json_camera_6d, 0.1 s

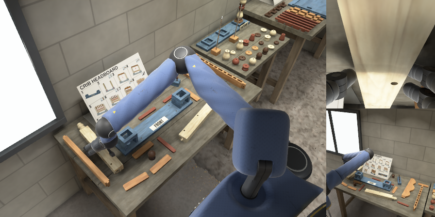R -347 188 1394, -42 19 89, -74 50 -46, 68, tips 0 -46 177, 15 44 178, -15 44 178. Base. Camera 1889, 1 -68 -74
{"arm": {"position": [-0.347, 0.188, 1.394], "rotation": [0.528, 0.846, 0.069, -0.737, 0.497, -0.458], "gripper": 0.068, "thumb": [0.000, -0.046, 0.177], "index": [0.015, 0.044, 0.178], "middle": [-0.015, 0.044, 0.178]}, "base": [0.000, 0.000, 0.000]}

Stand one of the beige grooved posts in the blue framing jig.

{"arm": {"position": [-0.347, 0.187, 1.394], "rotation": [0.528, 0.846, 0.069, -0.737, 0.497, -0.457], "gripper": 0.068, "thumb": [0.000, -0.046, 0.177], "index": [0.015, 0.044, 0.178], "middle": [-0.015, 0.044, 0.178]}, "base": [0.000, 0.000, 0.000]}
